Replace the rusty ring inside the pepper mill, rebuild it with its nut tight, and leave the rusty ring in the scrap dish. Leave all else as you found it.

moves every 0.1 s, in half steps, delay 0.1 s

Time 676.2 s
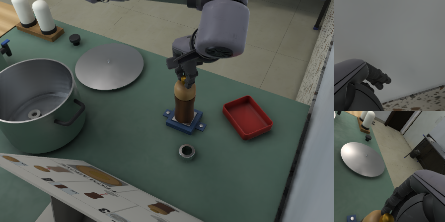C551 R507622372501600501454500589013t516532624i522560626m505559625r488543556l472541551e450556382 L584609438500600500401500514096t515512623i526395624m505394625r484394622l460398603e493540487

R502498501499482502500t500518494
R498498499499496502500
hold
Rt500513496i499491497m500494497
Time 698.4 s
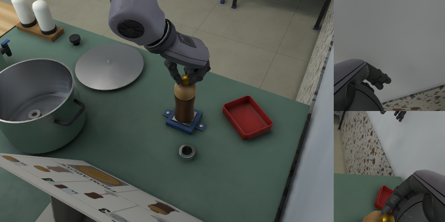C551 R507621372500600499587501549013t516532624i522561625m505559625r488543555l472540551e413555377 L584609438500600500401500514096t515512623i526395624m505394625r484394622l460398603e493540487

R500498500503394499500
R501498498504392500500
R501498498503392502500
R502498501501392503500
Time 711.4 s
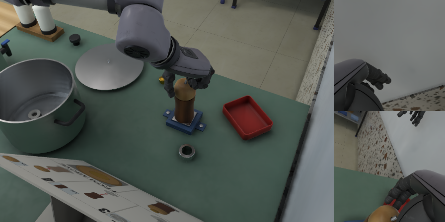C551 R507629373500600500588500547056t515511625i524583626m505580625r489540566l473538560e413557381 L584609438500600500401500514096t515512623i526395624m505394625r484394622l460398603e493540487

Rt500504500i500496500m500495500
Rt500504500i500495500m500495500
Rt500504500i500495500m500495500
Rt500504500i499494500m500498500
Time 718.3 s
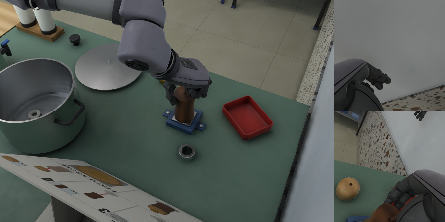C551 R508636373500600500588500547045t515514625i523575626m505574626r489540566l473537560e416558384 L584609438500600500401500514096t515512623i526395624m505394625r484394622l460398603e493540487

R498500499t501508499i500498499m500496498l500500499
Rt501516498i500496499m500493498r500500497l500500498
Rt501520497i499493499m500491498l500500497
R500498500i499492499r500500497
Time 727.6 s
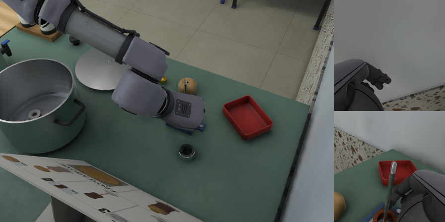C551 R508647371498589545599506491019t514521624i522567626m505544567r488541559l473538555e424558379 L584609438500600500401500514096t515512623i526395624m505394625r484394622l460398603e493540487

R498410499i499483495m500500497r500501498l500501498
R498398499t503517496i499482494r500501498l500501498
R500402500m500501498
R502410501
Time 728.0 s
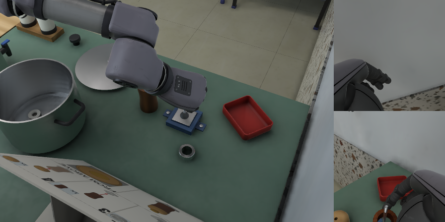C551 R508628371498589545599506491019t514521624i522567626m505544564r488542557l473539552e412554373 L584609438500600500401500514096t515512623i526395624m505394625r484394622l460398603e493540487

R509428501500504500500t503518496m500501499r500501499l500501499
R521460501500508500500
R541494502499516502500
R564522500497522501500
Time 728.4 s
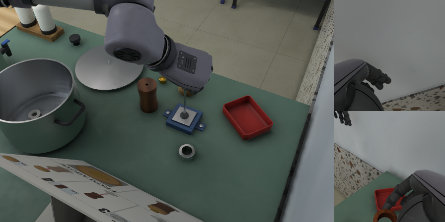C551 R512618371501590544599507484020t514521624i522567625m505545563r488543556l472540551e411553373 L584609438500600500401500514096t515512623i526395624m505394625r484394622l460398603e493540487

R577544501494528501500
R583558500493530500500
R582564501492530502500
R580566500492532502500
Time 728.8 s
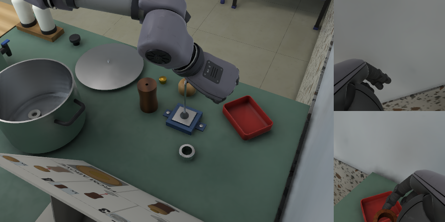C551 R529629371509591540593507464020t514521624i522567625m505545563r488543556l472540551e429560386 L584609438500600500401500514096t515512623i526395624m505394625r484394622l460398603e493540487

R576564503493532500500
R573566503493530500500
R559554504493524500500t505518496l500501500
R541536502493516500500
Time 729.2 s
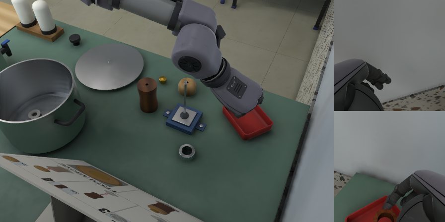C551 R544642371516593534584506446020t514521624i522567625m505545563r488543556l472540551e449559395 L584609438500600500401500514096t515512623i526395624m505394625r484394622l460398603e493540487

R521522501494510501500
R507510500
hold
hold
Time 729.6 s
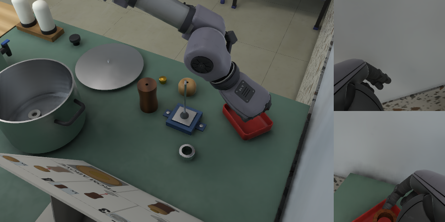C551 R547645371516593532581505442020t515521624i522567625m505545563r488543556l472541551e454558397 L584609438500600500401500514096t515512623i526395624m505394625r484394622l460398603e493540487

R501512498
R501526498
R501538498
R500546500
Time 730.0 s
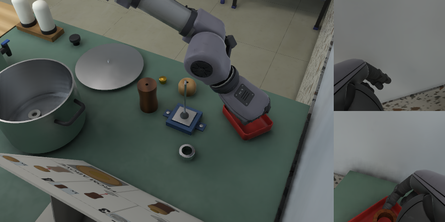C551 R547650371517593532581505442020t515521624i522567625m505545563r488543556l472541551e459556396 L584609438500600500401500514096t515512623i526395624m505394625r484394622l460398603e493540487

R500538500
R500522500
R498510499
hold
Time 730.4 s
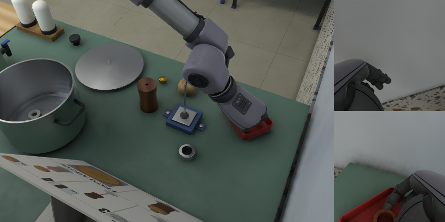C551 R547655371517593532581505442020t515521624i522567625m505545563r488543556l472541551e468552395 L584609438500600500401500514096t515512623i526395624m505394625r484394622l460398603e493540487

hold
Rt502514497i499487496
Rt501505499i500496499
Rt500499500i500501500
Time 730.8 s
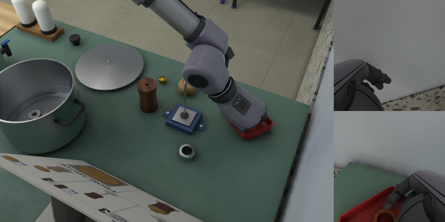C551 R547655371517593531581505442021t515521624i522567626m505545563r488543556l472541551e469552395 L584609438500600500401500514096t515512623i526395624m505394625r484394622l460398603e493540487

hold
R502490501t500499500
R500474500i500501500
R498458499t500497500i500503500
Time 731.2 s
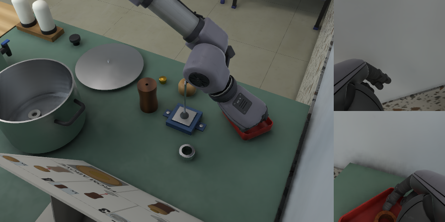C551 R547653371516593532581505442023t515519624i522569626m505545563r488543556l472541551e464554396 L584609438500600500401500514096t515512623i526395624m505394625r484394622l460398603e493540487

R497450498t500494500i501508500m500499503r500499503l500499502
R489458491501498498500t500492500i501510500m500499507r500498506l501498505
R474474481504496498500t500490500i501511500m500498507r500497507l501498506
R448490466506494499500i501509500m500500506r500498506l500498505
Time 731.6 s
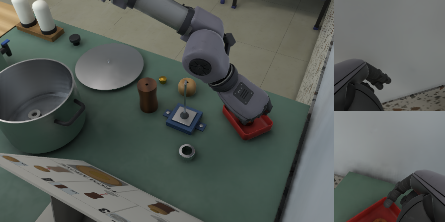C551 R545645369517593532582505443036t515511624i523580626m505543569r489541561l473538556e452559395 L584609438500600500401500514096t515512623i526395624m505394625r484394622l460398603e493540487

R430500454506490499500t500497500m500500504r500499504l500499503
R420508448507490497500i500502500
R418512447507490497500m500500502l500500501
R418514447507490497500r500500501
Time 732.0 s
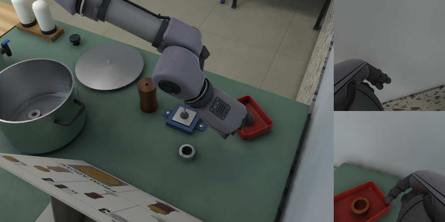C551 R528646359516592537586506449041t515508624i524585626m505543573r489540565l473538559e437559385 L584609438500600500401500514096t515512623i526395624m505394625r484394622l460398603e493540487

R420516448507490497500
R424516448507490497500
R432516453506490499500
R450512467506492499500
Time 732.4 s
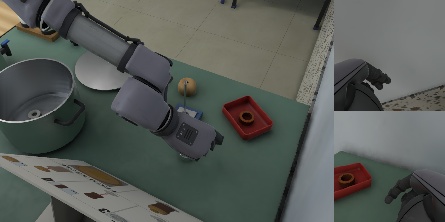C551 R512649348514590542589506456041t515508624i524585626m505543574r489540566l473538559e429555373 L584609438500600500401500514096t515512623i526395624m505394625r484394622l460398603e493540487

R468506480
R485504490
hold
hold
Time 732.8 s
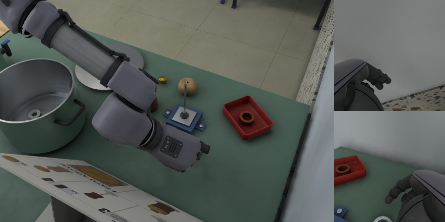C551 R508650345514589543590507457041t515508624i524585626m505543574r489540566l473538559e428554370 L584609438500600500401500514096t515512623i526395624m505394625r484394622l460398603e493540487

hold
R500506500i500499500
R500510500t500503500i499495500
R502514501
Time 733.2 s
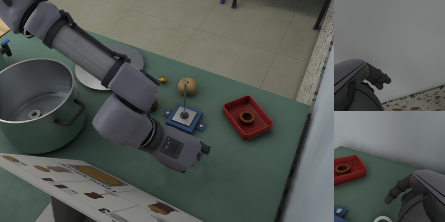C551 R508651345514589543590507457040t515508624i524583626m505543574r489540566l473538559e429554370 L584609438500600500401500514096t515512623i526395624m505394625r484394622l460398603e493540487

R500516500t500503500i500495500
R500516500t500503500i500495500
R500518500t500503500i500495500
R500518500t500503500i500495500
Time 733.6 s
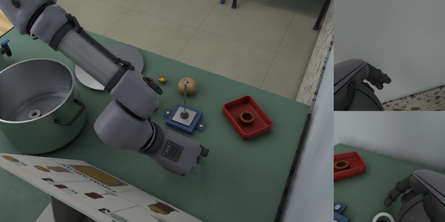C551 R508655345514589543590507457033t515512624i523576626m505543574r489540566l473538559e434554370 L584609438500600500401500514096t515512623i526395624m505394625r484394622l460398603e493540487

R500516500t500503500i500495500
R500510500500498500500t500504500i500494500
Rt500504500i500494500
Rt500505500i500494500
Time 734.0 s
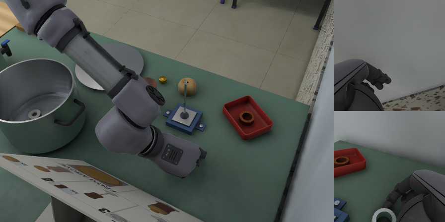C551 R508657345514589543591506458025t515516624i522570626m505543574r489540566l473538559e438553370 L584609438500600500401500514096t515512623i526395624m505394625r484394622l460398603e493540487

Rt500505500i500494500
Rt500501500i500499500
Rt500506499i499493498m500500499r500500499
Rt501513498i499487496m500500497r500500497l500500498
Rt501518496i498482494
Rt502515497i499486495m500500497r500500497l500500497
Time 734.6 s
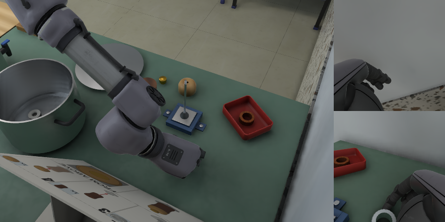C551 R508657345514589543591507458021t515519624i522566626m505544572r489540564l473538558e438553370 L584609438500600500401500514096t515512623i526395624m505394625r484394622l460398603e493540487

R500498500t501509499i499491498m500500497r500500497
R500488500t501506499i499493498m500500497r500500497l500500498
R500472500t502507499m500500497r500500497l500500498
R502448501500494500500m500500497r500501497l500500498
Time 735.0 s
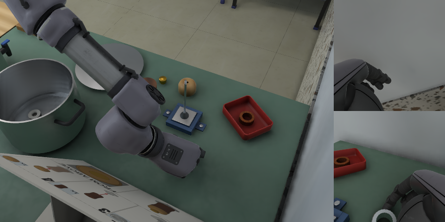C551 R508655345513589544591507458021t514519624i522566626m505544568r489540560l473538555e433554370 L584609438500600500401500514096t515512623i526395624m505394625r484394622l460398603e493540487

R501426503500488500500m500500497l500501498
R500410507500484500500t501510499i499491498m500500497r500501498l500501498
R500406514500482500500t501511498i499490497r500501499
R503406525501480498500t502513498i499488497m500501498r500501499l500501498
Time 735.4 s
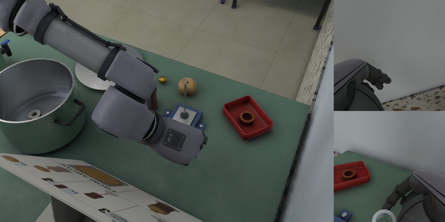C551 R508639347509589544594507466021t515519624i522566626m505544565r488541557l473538553e418551366 L584609438500600500401500514096t515512623i526395624m505394625r484394622l460398603e493540487

R502408534501480498500t502515497i499486495r500501499
R501416552503480499500t503516497i499484495m500501499r500501499l500501499
R501434567502482501500t503517497r500501499
R503456579502482501500l500501500
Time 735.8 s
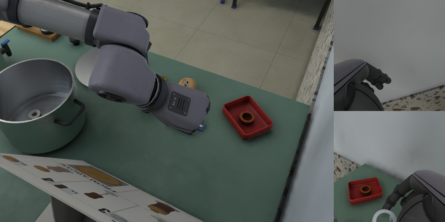C551 R508621355503589545598507480021t514519624i522566625m505545563r488542556l472540551e409547362 L584609438500600500401500514096t515512623i526395624m505394625r484394622l460398603e493540487

R501480578503484499500
R501498559503488499500
R500504538500492500500
R501504517
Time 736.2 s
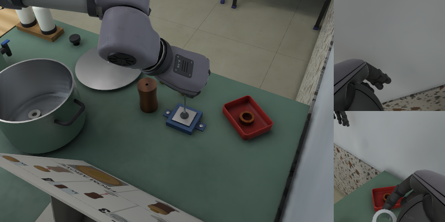C551 R508617370499589545599507490021t514520624i522566625m505545563r488543556l472540551e408551369 L584609438500600500401500514096t515512623i526395624m505394625r484394622l460398603e493540487

R501500506501498498500
hold
R500500500502500501500
hold
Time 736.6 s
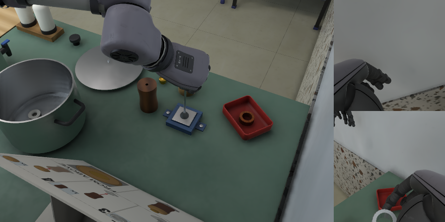C551 R508617371499589545599506491021t514520624i522566625m505545563r488543556l472540551e408551369 L584609438500600500401500514096t515512623i526395624m505394625r484394622l460398603e493540487

hold
R503510499
R504524500
R502546501
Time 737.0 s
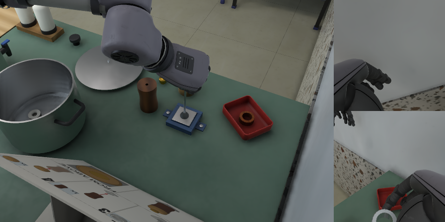C551 R508619371498589546599507491021t514520624i522566625m505545563r488543556l472540551e410552370 L584609438500600500401500514096t515512623i526395624m505394625r484394622l460398603e493540487

R500566500
R500580500
R500586500
R500586500
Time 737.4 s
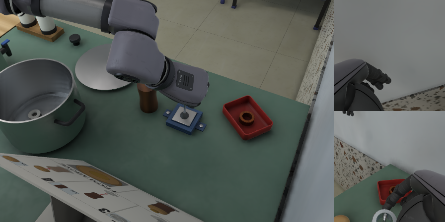C551 R508634371498589546599507491021t514520624i522566625m505545563r488543556l472540551e417556376 L584609438500600500401500514096t515512623i526395624m505394625r484394622l460398603e493540487

R500576500
R500560500
R500542500
R498530499
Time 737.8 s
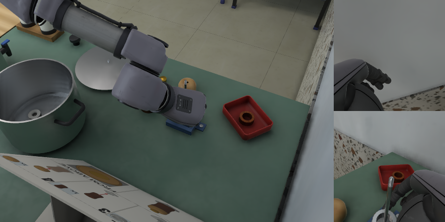C551 R508648371498589546599507491021t514520624i522566625m505545563r488543556l472540551e426558379 L584609438500600500401500514096t515512623i526395624m505394625r484394622l460398603e493540487

R500520500
R501510498t504514497i499486496
Rt503509499i499492498
Rt502508499
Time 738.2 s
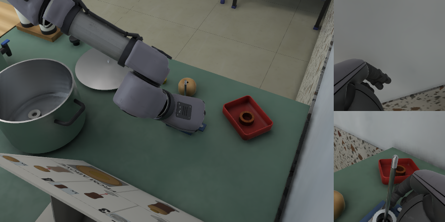C551 R508652371498589546599507491021t515519624i522566625m505545563r488543556l472540551e429558379 L584609438500600500401500514096t515512623i526395624m505394625r484394622l460398603e493540487

Rt501507499i499493498
Rt501506499i499495499
Rt501502500i500498500
Rt501500500i500501500
Rt500499500
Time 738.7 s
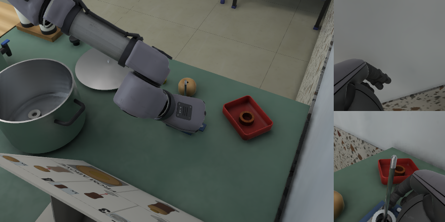C551 R508652371498589546599507491023t516517625i522567626m505545563r488543556l472540551e429558379 L584609438500600500401500514096t515512623i526395624m505394625r484394622l460398603e493540487

Ri500501500
R500486500t500499500i500501500
R500468500t500497500i500503500
R498442499t500495500i501509500m500499503r500499503l500499502
